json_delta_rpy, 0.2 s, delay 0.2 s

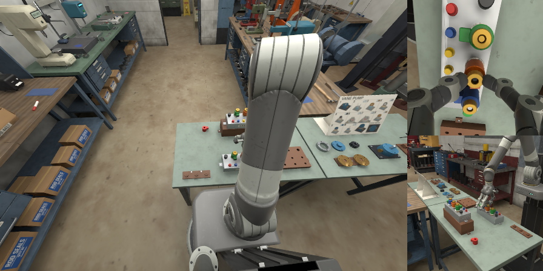R 406 -147 133, 0 0 -100, 100 6 0, 20, tips 0 -23 176, 30 108 170, 0 20 178, -30 105 172. Base. Camera 13 149 867, 59 -6 -81, -9 -100 0

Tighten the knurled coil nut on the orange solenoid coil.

{"arm": {"position": {"x": -0.1, "y": -0.8, "z": 0.0}, "rotation": {"roll": 0.0, "pitch": 0.0, "yaw": -22.0}, "grip": 0.03, "index": {"index_x": 0.0, "index_y": -1.3, "index_z": 0.2}}}
